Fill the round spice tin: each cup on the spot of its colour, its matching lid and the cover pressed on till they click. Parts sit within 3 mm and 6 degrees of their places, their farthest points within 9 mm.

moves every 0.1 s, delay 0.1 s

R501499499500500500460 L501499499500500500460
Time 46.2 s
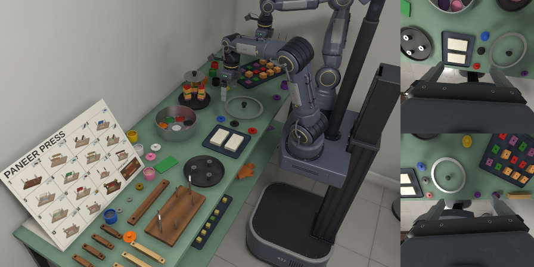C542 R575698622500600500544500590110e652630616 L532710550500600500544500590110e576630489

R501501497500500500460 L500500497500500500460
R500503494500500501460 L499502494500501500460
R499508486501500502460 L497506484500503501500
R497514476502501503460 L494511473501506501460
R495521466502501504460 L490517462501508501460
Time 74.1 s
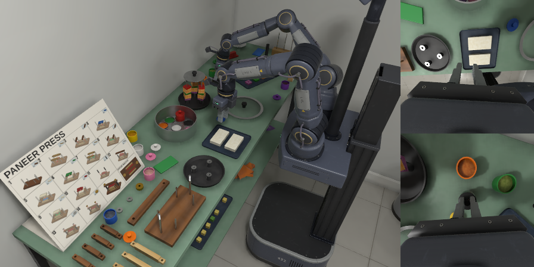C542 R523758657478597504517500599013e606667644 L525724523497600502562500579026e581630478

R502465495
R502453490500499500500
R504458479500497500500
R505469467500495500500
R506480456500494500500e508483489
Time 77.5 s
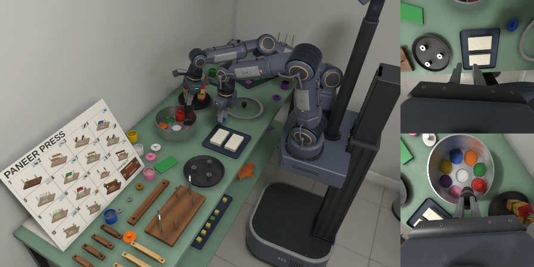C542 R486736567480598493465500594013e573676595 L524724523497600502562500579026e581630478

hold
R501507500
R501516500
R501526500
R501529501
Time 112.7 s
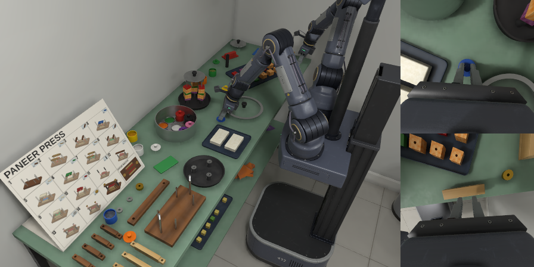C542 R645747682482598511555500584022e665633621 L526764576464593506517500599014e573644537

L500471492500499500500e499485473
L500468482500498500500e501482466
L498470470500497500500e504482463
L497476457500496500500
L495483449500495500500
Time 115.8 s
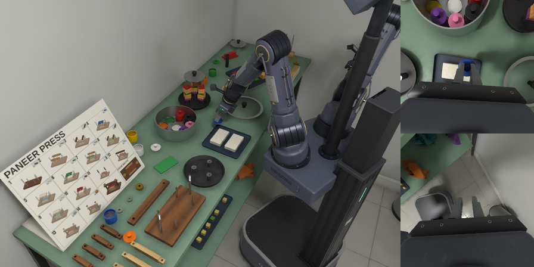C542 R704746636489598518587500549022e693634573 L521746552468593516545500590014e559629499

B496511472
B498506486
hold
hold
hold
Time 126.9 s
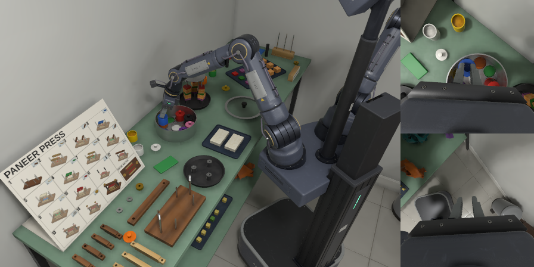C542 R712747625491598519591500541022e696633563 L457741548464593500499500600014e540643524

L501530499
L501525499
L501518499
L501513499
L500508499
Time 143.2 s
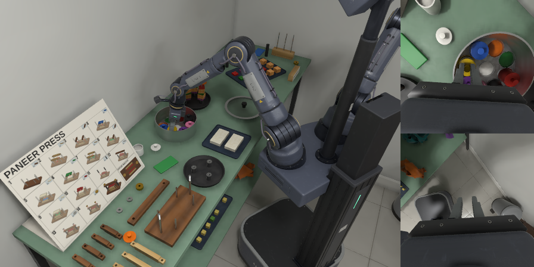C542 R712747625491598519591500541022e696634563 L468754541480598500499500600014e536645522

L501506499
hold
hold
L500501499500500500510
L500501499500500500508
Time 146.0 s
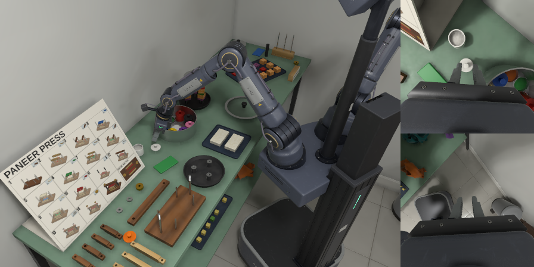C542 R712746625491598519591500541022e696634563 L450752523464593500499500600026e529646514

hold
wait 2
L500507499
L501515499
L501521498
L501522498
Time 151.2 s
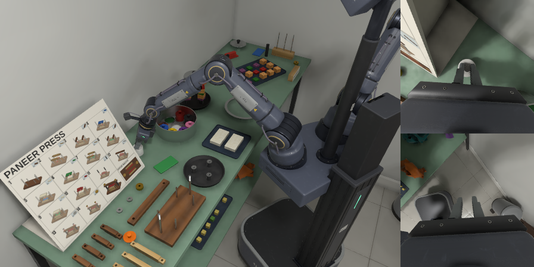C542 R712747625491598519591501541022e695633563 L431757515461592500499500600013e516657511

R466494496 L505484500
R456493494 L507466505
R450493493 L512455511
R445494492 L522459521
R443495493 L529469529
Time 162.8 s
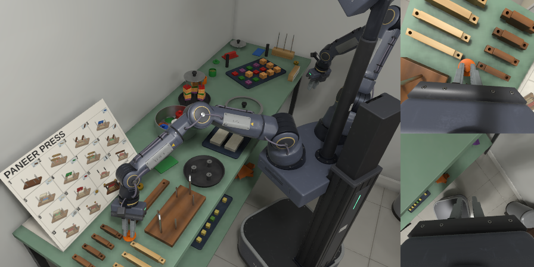C542 R647747617492598519591500541022e691633567 L440762408494593465401500517014e499683477

L503464518500505500500
L504466530500508500500
L505471543500511500500
L506478551500513500500
R501500500 L506482555500514500500
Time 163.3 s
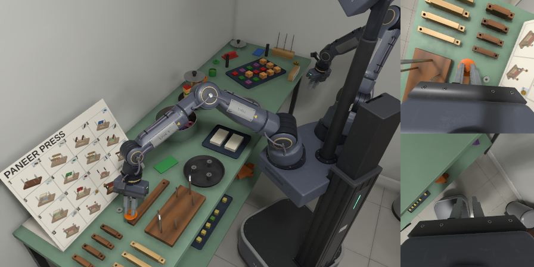C542 R647747617492598519591500541022e691633567 L441747422489593466404500529014e505668486

L506484558500515500500
L506488558500514500500
L507492559501514500500
L506495558501514500500
L506496557500514500500e520485523
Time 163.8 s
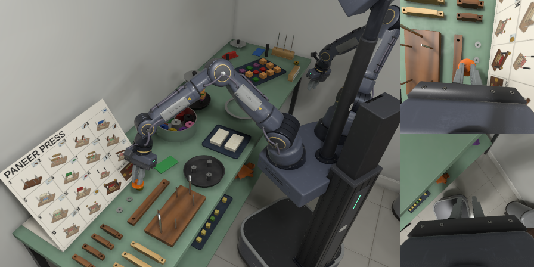C542 R647747617492598519591500541022e691633567 L443741452481593470415500553014e517653500

L506498550500513500500e516490520
L505498541500511500500
L503498526500507500500
L502499515
hold
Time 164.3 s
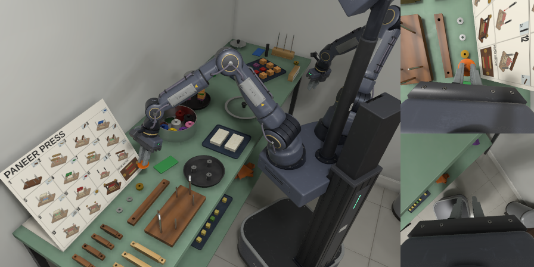C542 R647747617492598519591500541022e691633567 L445740473475593473426500568014e525647508

L501499501
hold
L501499500500501500500
hold
hold
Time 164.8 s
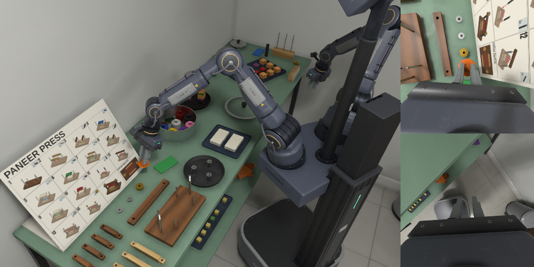C542 R647747617492598519591500541022e691633567 L445740474475593473427500568014e526647509

L500499499
B502496500
B506488500
B511478500
B516470500
B521462500
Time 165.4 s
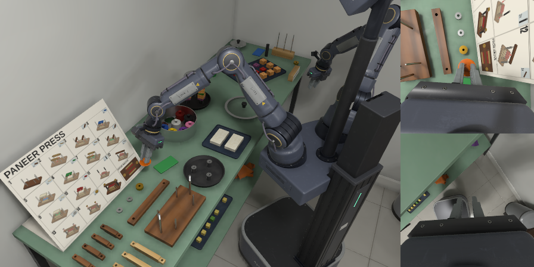C542 R649747621492598519591499541022e693633572 L447740478475593474427500568014e528647513

B524455500
B527448500
B529443499
B531440499
B533438500
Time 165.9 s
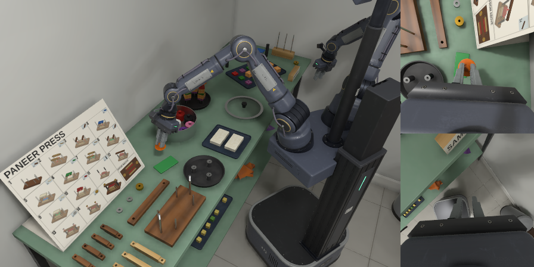C542 R663747644492598519591500541022e707633595 L461740502475593474427500568014e542647537

B534435500
B534436500
B533436500
B531441500
B529444499
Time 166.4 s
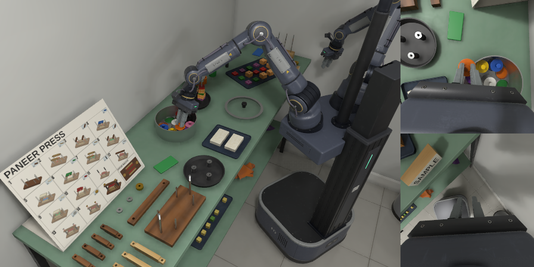C542 R682747676492598519591500541022e726633626 L480740534475593473427500568014e560647568

B526450499
B524455500
B519463500
B516471500
B511479500
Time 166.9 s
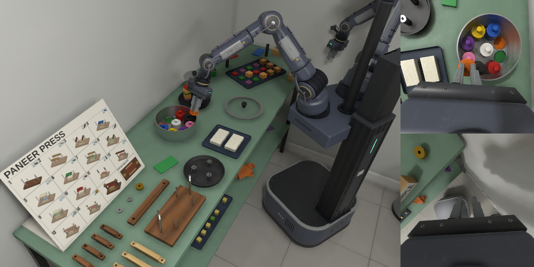C542 R697747701492598519591500541022e740633650 L495740558475593473427500568014e575647593

B506488500
hold
hold
hold
hold
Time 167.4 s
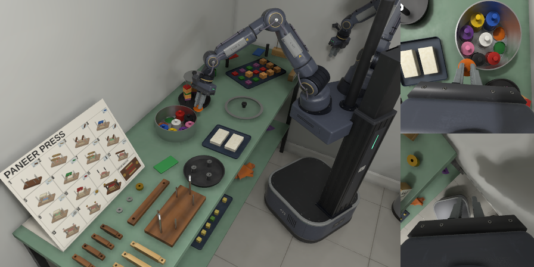C542 R700747706492598519591500541022e744633656 L498740564475593474427500568014e578647598

hold
hold
hold
L503499503500501500500
L506499507500502500500
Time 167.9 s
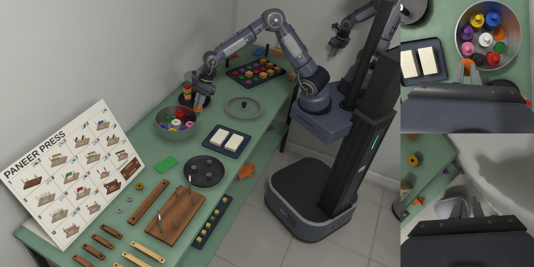C542 R700747706492598519591500541022e744633656 L498740564475593474427500568014e578647598

L513498517500504500500
L519497527500506500500
L525496538500509500500
L530496544500511500500
L532496547500512500500
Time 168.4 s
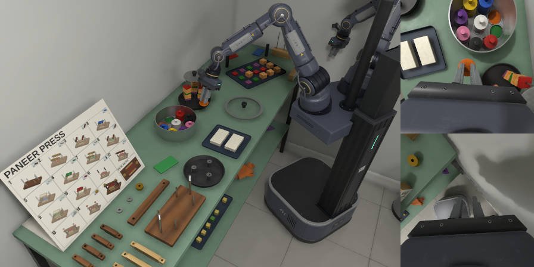C542 R700747706492598519591500541022e744633656 L506739577472593476435500576014e586642601

L532497547500512500500
L532497548500512499500
L531497547500512499500
L525498548500511500500
L517500548500511500500
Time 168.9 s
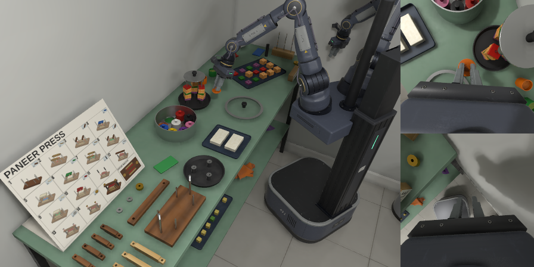C542 R700747706492598519591500541022e744633656 L522738602468593483453500588014e601636605

L505503550501512500500
L494505551501512500500
L484508551500512500500
L478509551500512500500
L476510551501512500500
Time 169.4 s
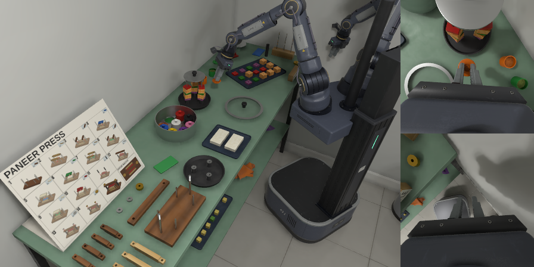C542 R700747706492598519591500541022e744633656 L521740628465593489472501596014e603639614

L476509551501512500500
L477508550501512500500
L477508550501512500500
L480507542501510500500
L484506534500508500500
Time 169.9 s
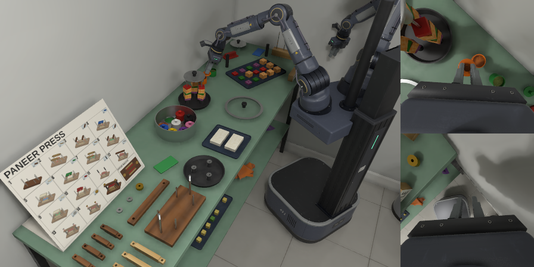C542 R700747706492598519591500541022e744633656 L508745654465593497492500600014e592652625

L490503521500505501500
L495501511500503501500
L499499503
hold
hold
hold
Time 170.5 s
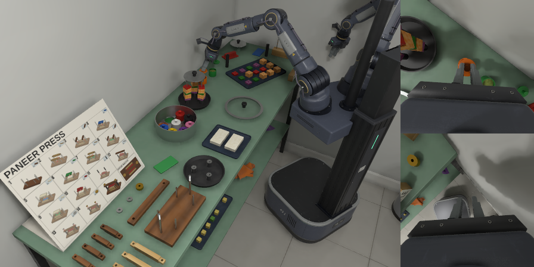C542 R700747706492598519591500541022e744633656 L504747662464593499499500600014e588659629

hold
hold
hold
L500500498
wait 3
L500506497
L499513496
L499517495501500500500
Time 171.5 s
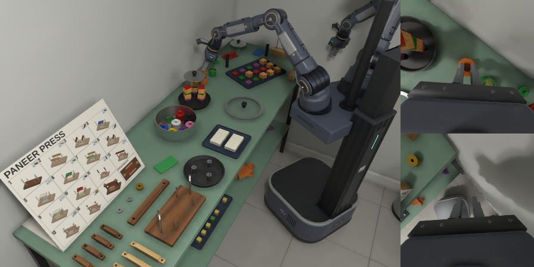C542 R700747706492598519591500541022e744633656 L504748662464593499499500600014e588659629

L500516497
L501513497
L501510499
L501510499
L501511499
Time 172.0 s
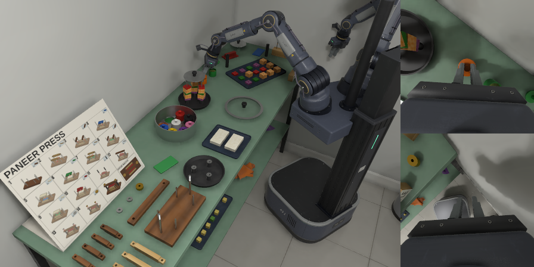C542 R700747706492598519591500541022e744633656 L504755661464593500499500600014e586662629

L501511498
L502516497
L503520497499500498500
L503522497
L503522497
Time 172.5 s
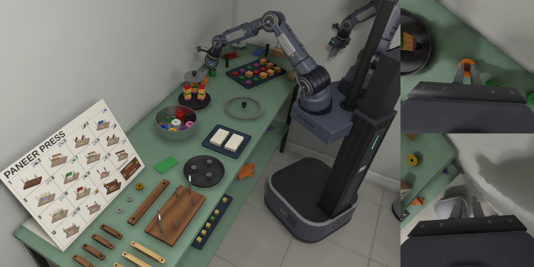C542 R701747706491598519591500541022e744633657 L504757661462592501499499600014e586663630

hold
hold
L503518497
L503513497
L503499497
L503482497
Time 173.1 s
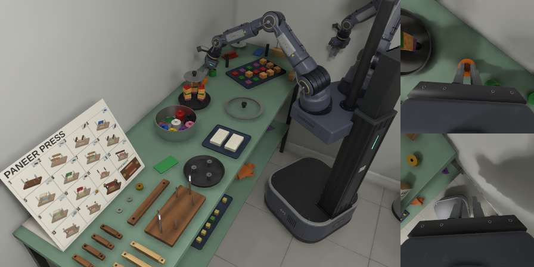C542 R700747706492598519591500541022e744633656 L504757661462593500499499600014e586663630

L500461497
L499446497
L495448493e506482488
L488457488e500489488
L477471479e490497487
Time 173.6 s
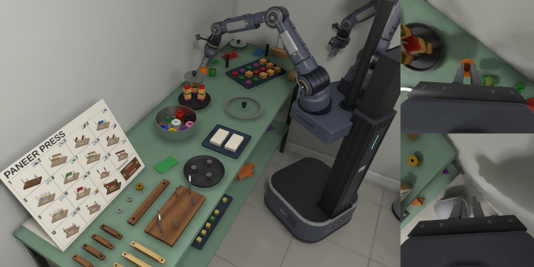C542 R700747706492598519591500541022e744633656 L503737659464593500499500600014e588655625

L469483470
L462491463
L459495461
L459497461
L459497460
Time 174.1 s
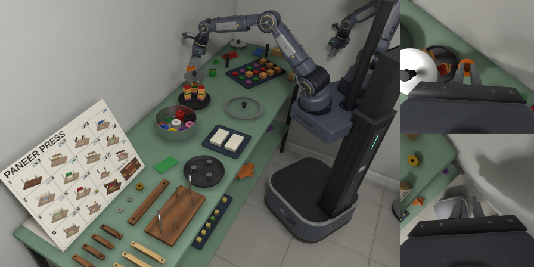C542 R700747706492598519591500541022e744633656 L485731643465594500499500600014e579657617

L461497458
L465497456
L472496453
L478496450
L484496447
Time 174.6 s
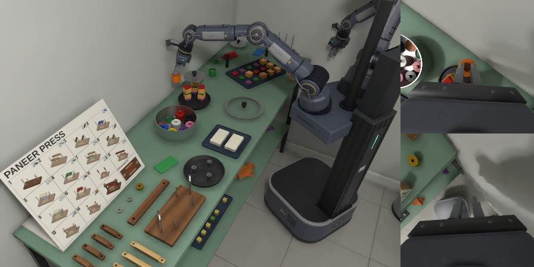C542 R700747706492598519591500541022e744633656 L467729620465594500499500600014e565666606

L488497445
L489496443
L489497442
L490499445
L490501443
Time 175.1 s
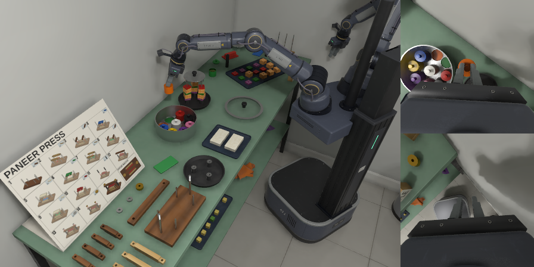C542 R700747706492598519591500541022e744633656 L460728591464593500499500600014e560667592

L490507446
L491512449
L493516455
L495514463
L497510477
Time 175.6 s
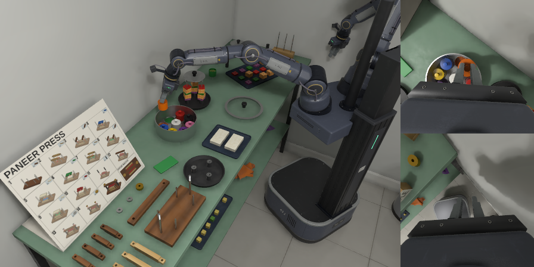C542 R700747706492598519591500541022e744633656 L455734566465594500499500600014e554675577

L499505486
L500501494
hold
hold
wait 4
L502498501
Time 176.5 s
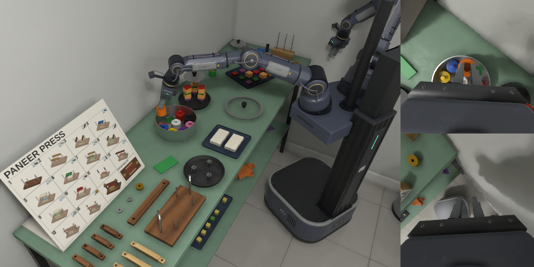C542 R700747706492598519591500541022e744633656 L454736561464593500499500600014e553679573

hold
hold
hold
L502507500
L502516501
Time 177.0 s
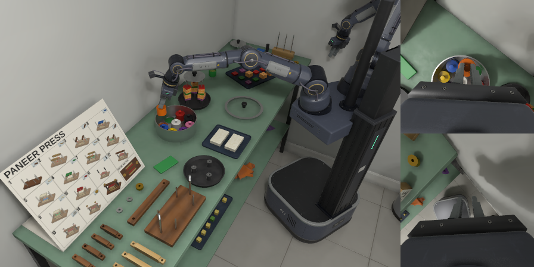C542 R700747706492598519591500541022e744633656 L455736561464593500499500600014e553679574

L502526502
L502529502
L502529501
L502524500
L502518499
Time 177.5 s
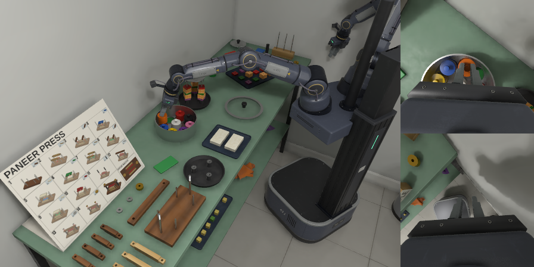C542 R700747706492598519591500541022e744633656 L455750562464593500499500600014e552681575

L501512499
L501508499
L501505500
hold
hold
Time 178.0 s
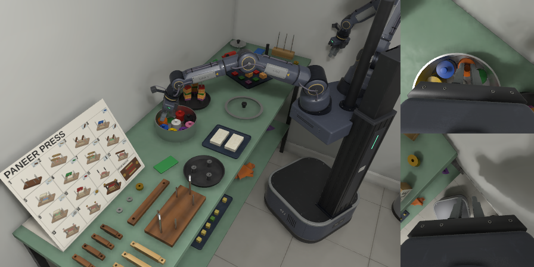C542 R700747706492598519591500541022e744633656 L455756561464593499499500600014e551684575

L502499500
hold
L502499500501500500510
L502499500501500500508
hold
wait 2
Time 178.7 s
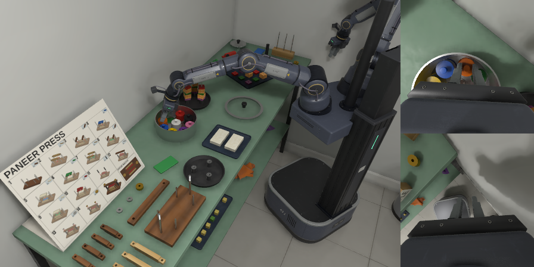C542 R700747706492598519591500541022e744633656 L455756562464593500499499600024e551683575

hold
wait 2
L501495500
L501489500500500500504
L501476500
L502466502
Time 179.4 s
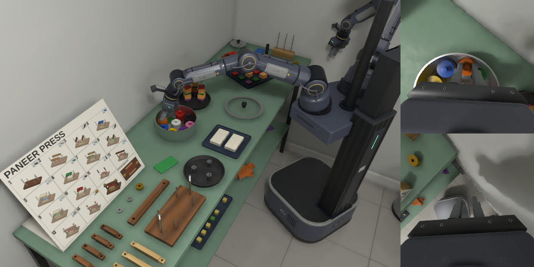C542 R700747706492598519591500541022e744633656 L455754562464593500499499600022e552683575

L504460510500502500500
L507460519500503500500e508480513
L510467532499505500500e511476520
L513475544500506500500e513474523
L516482551500507500500e514475523
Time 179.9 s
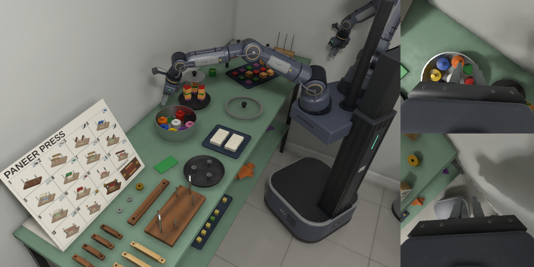C542 R700747706492598519591500541022e744633656 L458736572464593502504500600026e555673579

L517484553500508500500
L517484554500508500500
L517484556500508500500
L517485555500508500500
L517484555500508500500
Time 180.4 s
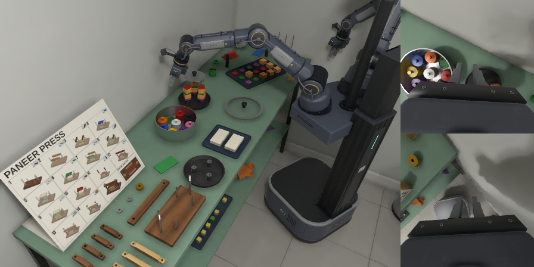C542 R700747706492598519591500541022e744633656 L465728600465593506518500598026e563662591

L517485555500508500500
L517485556500508500500
L517485554500508500500
L517485554501508500500
L518489554501509500500
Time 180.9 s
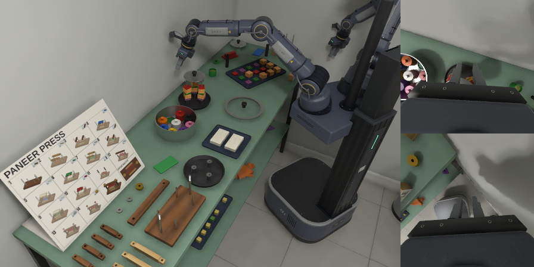C542 R700747706492598519591500541022e744633656 L474721629466593511532500595026e569658601

L519493552500508500500
L522501550500508499500
L526508549500508500500
L528516547500508500500
L530519546500508500500
